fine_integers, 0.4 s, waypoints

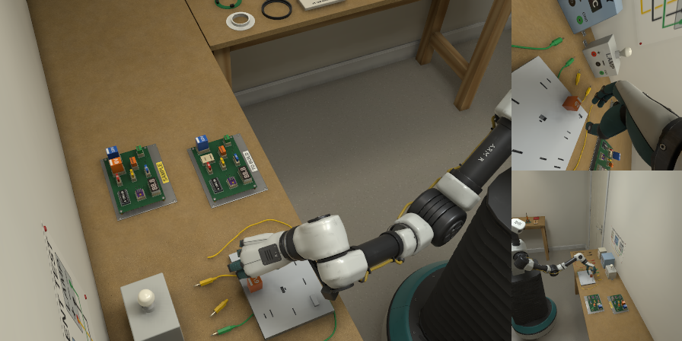R 658 -299 87, -9 -51 -86, 98 -18 0, 39, tips 15 19 125, 24 74 125, 6 74 125, -10 40 66, -21 39 59. Base. Camera 953 172 1140, -33 -51 -80, -84 55 -1
65779,-29866,8656,21003,17490,-5836,3944,1528,1932,12460,2375,7365,12520,634,7387,12509,-1030,4002,6572,-2136,3928,5950,0,0,0

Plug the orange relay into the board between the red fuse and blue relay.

66739,-27617,6694,20876,17364,-6014,3956,1536,1941,12462,2365,7426,12533,696,7391,12504,-1036,3993,6572,-2165,3931,5881,-4,-13,2
